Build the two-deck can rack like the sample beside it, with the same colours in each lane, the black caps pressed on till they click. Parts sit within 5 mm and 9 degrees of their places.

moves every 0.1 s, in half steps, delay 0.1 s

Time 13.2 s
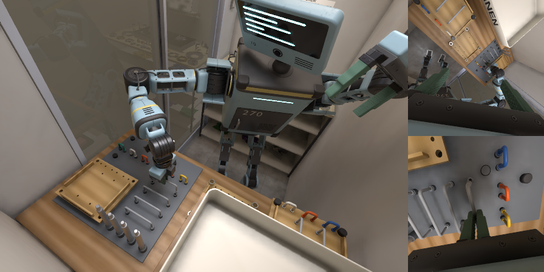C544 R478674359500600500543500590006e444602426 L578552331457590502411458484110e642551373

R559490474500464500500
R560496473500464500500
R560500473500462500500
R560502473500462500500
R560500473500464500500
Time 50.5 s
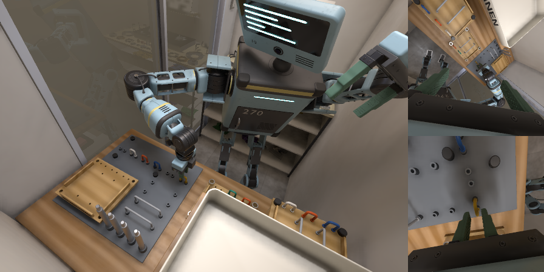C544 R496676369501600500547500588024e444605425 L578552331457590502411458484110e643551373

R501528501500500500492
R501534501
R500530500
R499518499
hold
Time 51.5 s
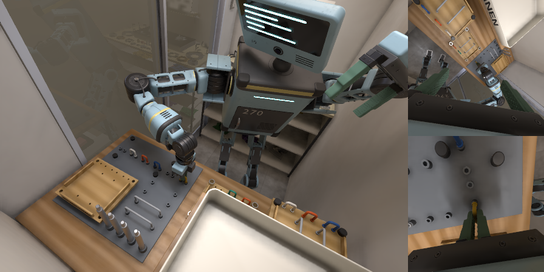C544 R496683369501600500547499588007e445607423 L578552331457590502411458484110e643551373

R501496501
R503474500
R509454497
R536454494500502500500e509480472
R568464487e520482442
R591480482501502501500e532488417
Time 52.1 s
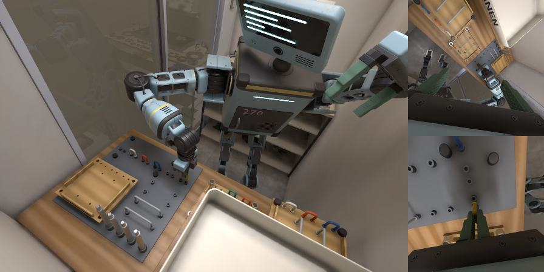C544 R499676369501600500548500588007e445604422 L578552331457590502411458484110e643551373

R599494480500504500500
R604504481500504500500
R602504480
R592510484500502500500
R575518486499504499500
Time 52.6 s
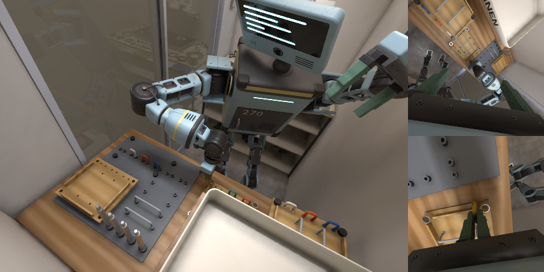C544 R525674364499600501550500587007e458603398 L578552331457590502411458484110e643551373

R547532491e536514463
R518538496e517514483
R503526500
R499510501
R499500499500500500500
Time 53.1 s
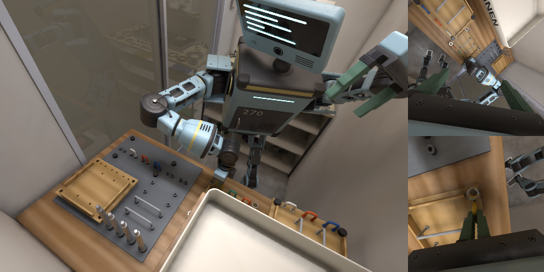C544 R536681363500600500551500586007e466607389 L578552331457590502411458484110e643551373

R500500500
hold
R499504501
R497506500
R499508499
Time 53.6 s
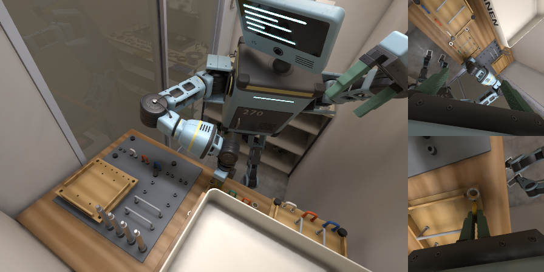C544 R536681363500600500551500586007e466607389 L578552331457590502411458484110e643551373

R500508500
R501508501
R500506500
R500508500
R500510500
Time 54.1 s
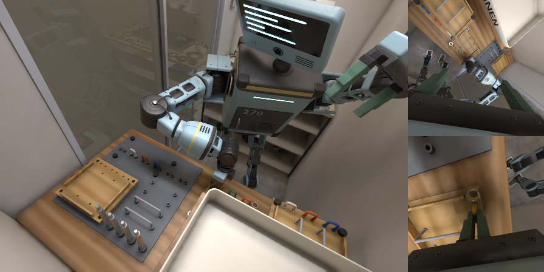C544 R536683363500600500551500586007e466608389 L578552331457590502411458484110e643551373

R500510500
R500508500
R500506500
hold
hold
hold
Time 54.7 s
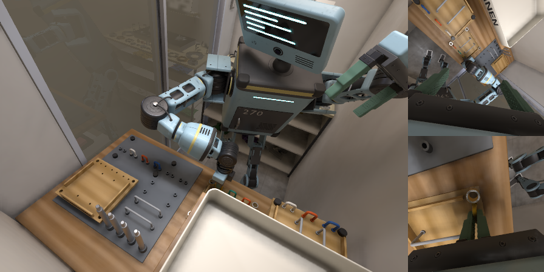C544 R536685363500600500551500586007e466609389 L578552331457590502411458484110e643551373

R500502500500500500511
hold
hold
hold
R499486501
R499460501
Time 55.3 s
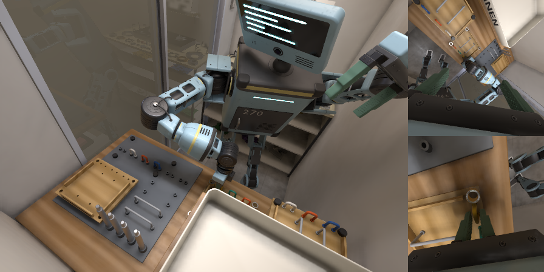C544 R536685363500600500551500586018e466609388 L578552331457590502411458484110e643551373

R485442493501494501503
R458438479501484504500
R431446469503476509503
R416456461504472510500e471468533
R408462458504468510504e474472533
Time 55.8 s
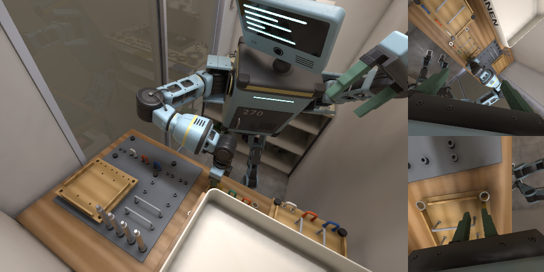C544 R528672359497600501542501591024e462603393 L578552331457590502411458484110e643551373

R405464455503466511500e478478532
R406464454503466511500
R408462450503466511500
R412466446503466511503
R416462439500466511500
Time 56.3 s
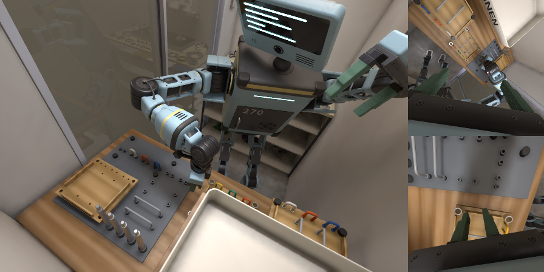C544 R503662346487599501513500599028e456597400 L578552331457590502411458484110e644551373

R421462432500466511500
R425462428498466513500
R431464422498466513503
R437464417497464511500
R440464414497466511500e528482468
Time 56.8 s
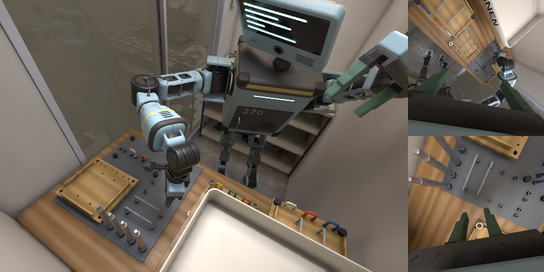C544 R482652328478597495482501598034e458594398 L578552331457590502411458484110e644551373

R441464412495466513500
R444466415497466511500
R447468418496468510500
R460492435497476508500
R478522463497486506500
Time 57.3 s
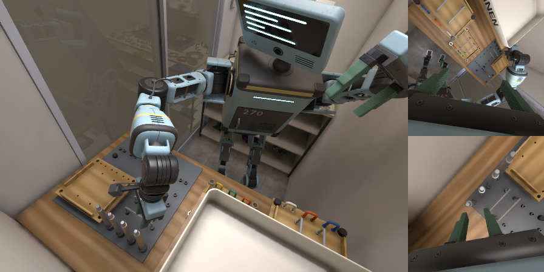C544 R467643305472595485453500588034e467591389 L578552331457590501411458484110e643551373

R493532484
hold
R501504499
hold
hold
